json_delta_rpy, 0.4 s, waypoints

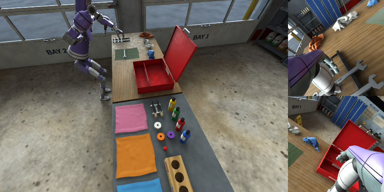R 409 -413 1265, 0 0 -100, 100 0 0, 96, tips 15 -12 123, 21 106 124, 4 106 125, -13 107 122. L 436 330 899, 0 0 -100, -100 -1 0, 29, tips 15 -25 124, 21 -69 125, 4 -69 125, -12 -70 122. Base. Camera 578 -1569 1734, 6 64 -76, 99 -12 -2

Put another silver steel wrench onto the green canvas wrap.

{"right": {"position": {"x": 0.3, "y": -0.4, "z": -0.2}}, "left": {"position": {"x": -0.1, "y": -1.2, "z": -19.4}, "grip": 0.31, "thumb": {"thumb_x": 0.1, "thumb_y": 0.3, "thumb_z": 0.0}, "index": {"index_x": 0.0, "index_y": -0.1, "index_z": 0.0}, "middle": {"middle_x": 0.0, "middle_y": 0.3, "middle_z": 0.0}, "ring": {"ring_x": 0.0, "ring_y": -0.1, "ring_z": 0.0}}, "base": {"forward": 0.0, "left": -0.1, "turn_left": 0.0}}
